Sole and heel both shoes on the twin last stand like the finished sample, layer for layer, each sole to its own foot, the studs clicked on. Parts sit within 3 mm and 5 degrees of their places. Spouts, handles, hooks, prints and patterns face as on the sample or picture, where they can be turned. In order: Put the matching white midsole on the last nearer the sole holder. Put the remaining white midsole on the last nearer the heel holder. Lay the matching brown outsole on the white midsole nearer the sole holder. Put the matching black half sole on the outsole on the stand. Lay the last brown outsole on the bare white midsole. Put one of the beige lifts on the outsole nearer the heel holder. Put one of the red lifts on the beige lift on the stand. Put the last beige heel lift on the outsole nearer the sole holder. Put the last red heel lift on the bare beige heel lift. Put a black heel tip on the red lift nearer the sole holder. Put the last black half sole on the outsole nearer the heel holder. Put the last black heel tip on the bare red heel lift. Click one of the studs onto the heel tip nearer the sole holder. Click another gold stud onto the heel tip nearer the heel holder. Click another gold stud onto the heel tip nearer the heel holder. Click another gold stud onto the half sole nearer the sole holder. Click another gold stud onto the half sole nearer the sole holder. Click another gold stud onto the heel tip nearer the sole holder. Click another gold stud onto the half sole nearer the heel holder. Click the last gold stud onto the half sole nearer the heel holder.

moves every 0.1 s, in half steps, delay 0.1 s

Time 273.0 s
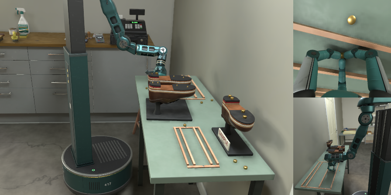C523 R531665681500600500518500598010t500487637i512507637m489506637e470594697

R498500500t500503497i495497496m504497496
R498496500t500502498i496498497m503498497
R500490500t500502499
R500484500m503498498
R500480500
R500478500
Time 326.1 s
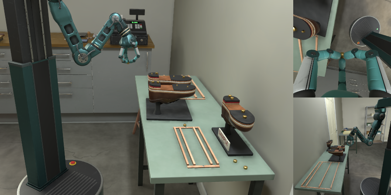C523 R484605614500600499402500518010t500487637i512507636m489506637e422594602

Ri498497498m502497498 B548497425
R501500494i498497498m502497498 B551496420
Ri498497498m502497498 B552496419
Ri498497498m502497498 B551496422
Ri498497498m502497498 B548496426
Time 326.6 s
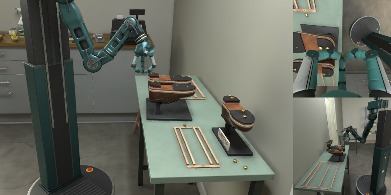C523 R504606575500600499409500541010t500487637i512507636m489506637e441594577

Ri498497498m502497498 B543497434
Ri498497498m502497498 B536497445
R497498506i498497498m502497498 B528498458
Ri498497498m502497498 B519498473
Ri498497498m502497498 B509499490
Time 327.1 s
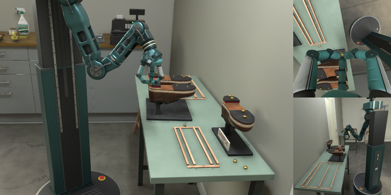C523 R512606535499600500420500560010t500487637i512507636m489506637e451594552

R499498508t500503497i498497498m502497498 B506499505
Ri498497498m502497498 B511499519
Ri498497498m502497498 B521499533
Rt500503498i498497498m502497498 B530500546
R508504491i498497498m502497498 B539501558
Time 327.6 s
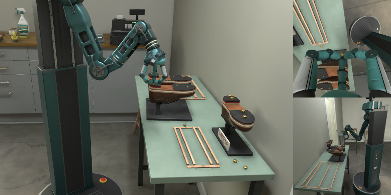C523 R517605534500600499418501557010t500487636i512507636m489506637e456594547

Ri498497498m502497498 B546502567
R504502501500498500500i498497498m502497498 B550502573
Ri498497498m502497498 B553503579
Ri498497498m502497498 B555504582
Ri498497498m502497498 B556504583
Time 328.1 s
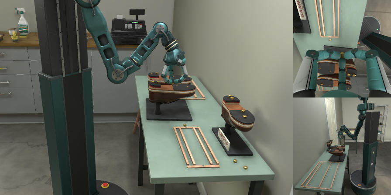C523 R540606541500600499406500535010t500487636i512507636m489506637e475594539

Ri498497498m502497498 B554504579
Ri498497498m502497498 B551504575
Ri498497498m502497498 B546503568
Ri498497498m502497498 B540503557
Ri498497498m502497498 B532502546
